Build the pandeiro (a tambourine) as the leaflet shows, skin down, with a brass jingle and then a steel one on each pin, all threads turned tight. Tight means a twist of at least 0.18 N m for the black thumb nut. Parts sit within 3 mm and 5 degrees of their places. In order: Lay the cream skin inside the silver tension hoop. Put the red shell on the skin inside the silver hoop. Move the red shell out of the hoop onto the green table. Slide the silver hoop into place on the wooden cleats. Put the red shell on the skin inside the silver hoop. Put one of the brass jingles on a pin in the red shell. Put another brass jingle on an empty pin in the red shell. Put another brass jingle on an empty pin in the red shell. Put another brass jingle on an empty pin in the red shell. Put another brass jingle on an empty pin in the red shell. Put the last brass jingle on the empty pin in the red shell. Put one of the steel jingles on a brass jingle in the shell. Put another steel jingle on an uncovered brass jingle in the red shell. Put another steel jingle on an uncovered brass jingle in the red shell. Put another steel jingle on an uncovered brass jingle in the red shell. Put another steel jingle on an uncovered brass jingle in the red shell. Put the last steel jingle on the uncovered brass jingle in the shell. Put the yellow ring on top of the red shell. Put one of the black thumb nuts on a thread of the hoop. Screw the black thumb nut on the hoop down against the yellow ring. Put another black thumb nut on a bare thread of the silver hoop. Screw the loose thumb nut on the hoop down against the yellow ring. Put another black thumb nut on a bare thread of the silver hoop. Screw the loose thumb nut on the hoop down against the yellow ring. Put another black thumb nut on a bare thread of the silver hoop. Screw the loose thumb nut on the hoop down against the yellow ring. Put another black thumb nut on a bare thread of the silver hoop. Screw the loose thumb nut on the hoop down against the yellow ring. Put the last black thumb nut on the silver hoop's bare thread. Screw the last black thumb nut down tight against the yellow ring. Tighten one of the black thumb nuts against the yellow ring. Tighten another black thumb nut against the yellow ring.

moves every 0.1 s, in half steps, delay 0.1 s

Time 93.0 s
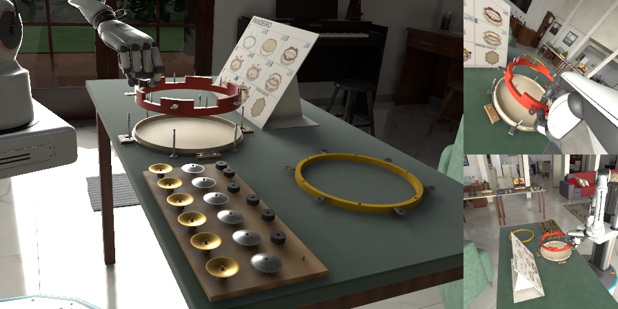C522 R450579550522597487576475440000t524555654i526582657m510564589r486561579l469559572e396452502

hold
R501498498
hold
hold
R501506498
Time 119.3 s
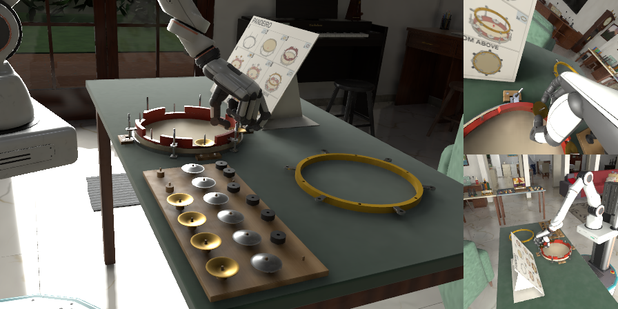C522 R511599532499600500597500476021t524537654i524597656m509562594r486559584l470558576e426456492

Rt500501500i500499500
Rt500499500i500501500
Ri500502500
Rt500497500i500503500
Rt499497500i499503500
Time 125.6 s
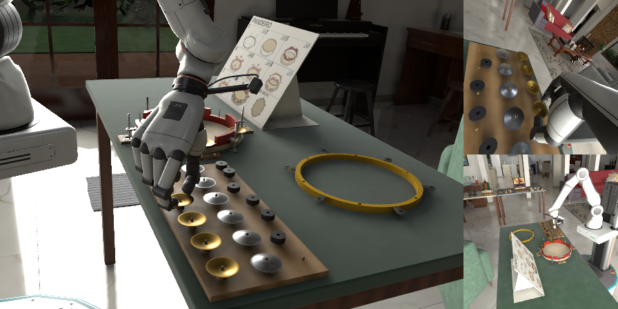C522 R484600435499600500466500406022t524537654i524597656m509562595r486557585l470557577e430451465

R500478500
R499462502
R500440513
R502424528
R506434563
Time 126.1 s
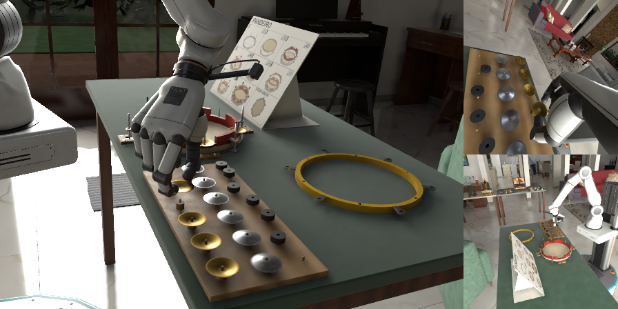C522 R484589437500600500466500406022t524537654i524597656m509562595r486558585l469557576e420447465

R510454595
R512478617
R514494624
R513500626502500501500
R513502628
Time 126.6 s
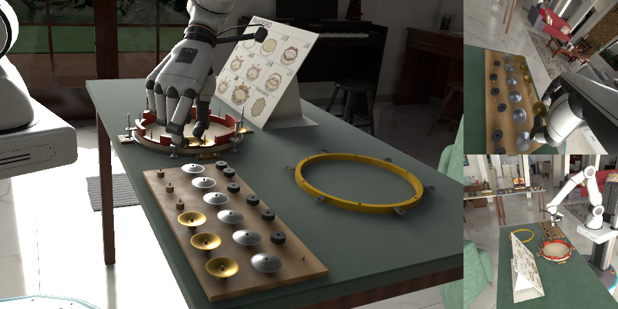C522 R487580465500600498465498406022t524537654i524597656m509562595r486558585l469557576e421449474

R513502628
R514502624
R513500626
R512500623
R512500623
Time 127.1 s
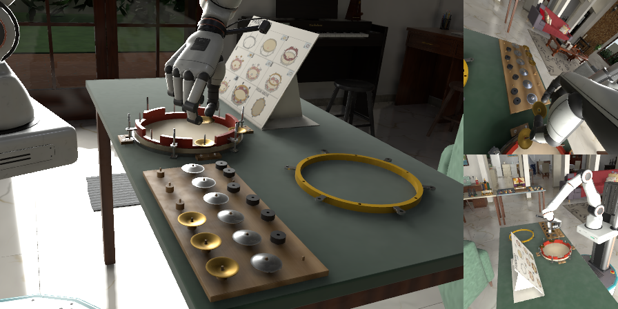C522 R491580499500600498465498406022t524537654i524597656m509562595r486558585l469557576e429456489

R512502623504502499500
R512502623
R513502626
R512500623
R512502623
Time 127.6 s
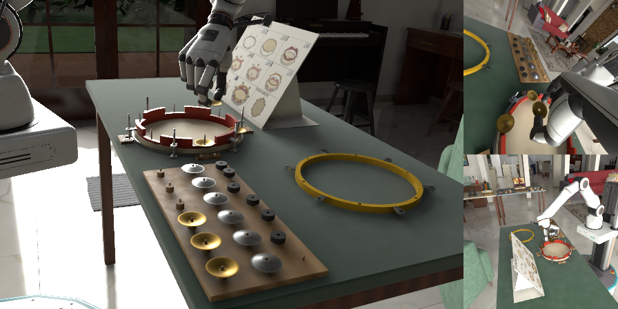C522 R495580533500600498464498407022t524537654i524597656m509562595r486558585l469557576e436469507

R511508612
R511516598
R510528576
R505540552
R504540528
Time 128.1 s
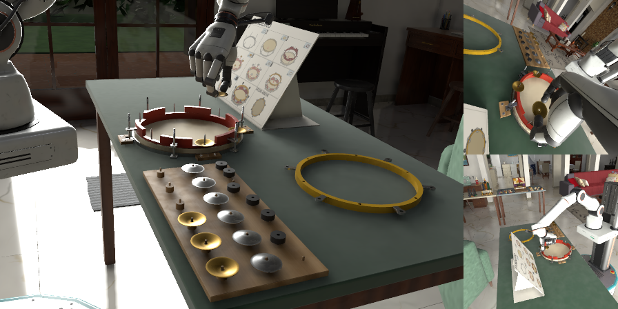C522 R498585560500600498464498407022t524537654i524597656m509562595r486558585l469557576e441488521

R503534511
R502520501
hold
hold
hold
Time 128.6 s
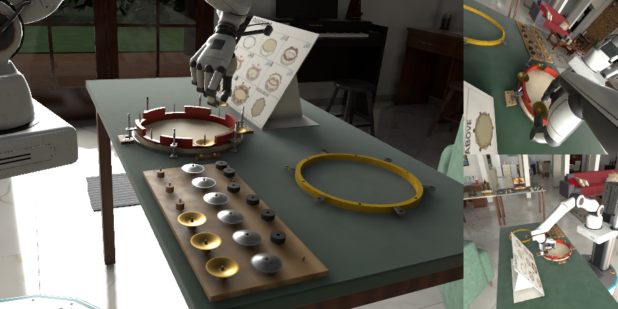C522 R498591563500600499464499407022t524537654i524597656m509562595r486558585l469557576e442491522

hold
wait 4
R499500496
R500504494
R499506496
R499508497
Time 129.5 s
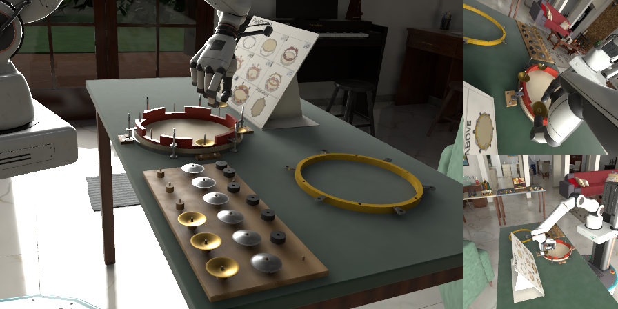C522 R498592562500600499464500407022t524537654i524597656m509562595r486558585l469557576e442490522

R499510497
R499510497
R499508497
R499508497
R501508498
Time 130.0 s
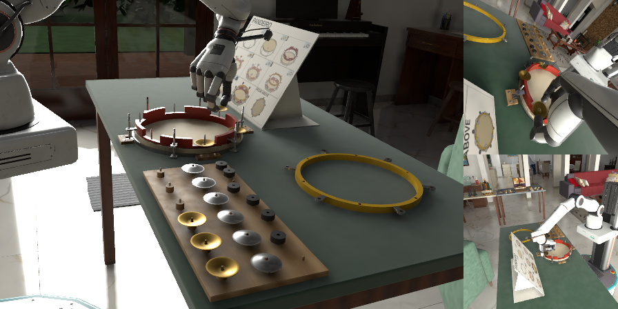C522 R498595562500600499464500407022t524537654i524597656m509562595r486558585l469557576e442492523

R501508498
R501508498
R499510497
R499510497
R499508497
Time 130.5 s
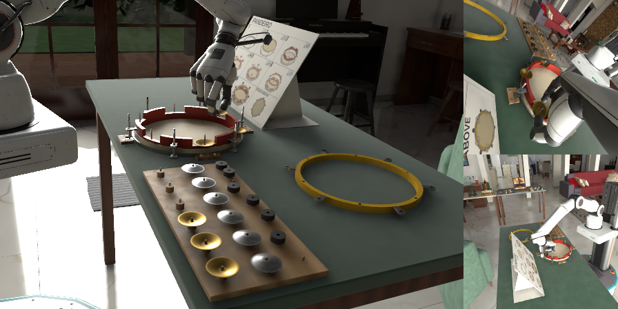C522 R498598562500600499464499407022t524537654i524597656m509562595r486558585l469557576e443493523

R499506497
hold
hold
hold
R500498500t500501500i500499500
Rt501500500i500499500
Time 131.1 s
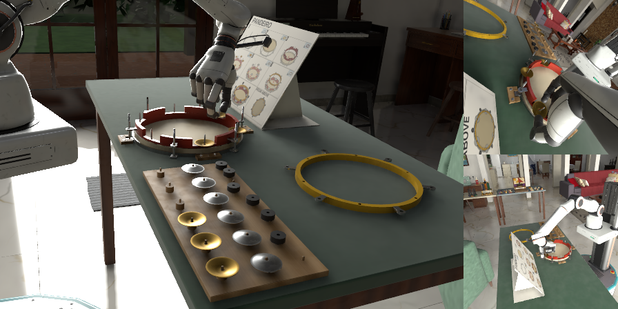C522 R498599562500600499464500407022t524537654i524597656m509562595r486558585l469557576e443494523

R499498497t500499500i500501500
Rt500498500i500502500
Rt499497500i500503500
Rt499497500i499503500
Rt499497500m500499504r500500503l500499502
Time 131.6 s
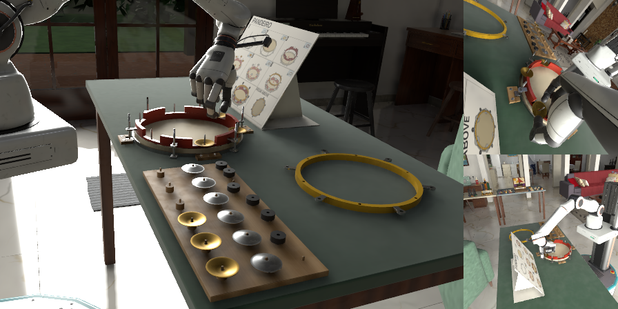C522 R498599562500600499464500407026t524534655i524600656m509562595r486558585l469557576e443494523

Rm500499507r500499506l500498506
Rt500499500i500501500m500500508r500499506
Rm500500506r500499506l501499505
Rr500500503
R501496498m500500502r500500502l501500502
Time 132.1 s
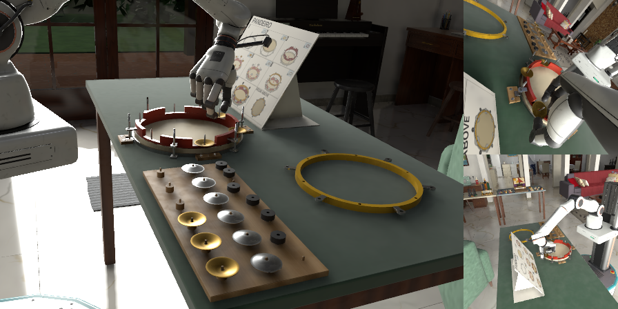C522 R498599562500600499464500407028t523532655i523601656m509561604r486557593l470555583e443494523

R501486498r500500501
R499472497
R499452491
R499434483
R499428458
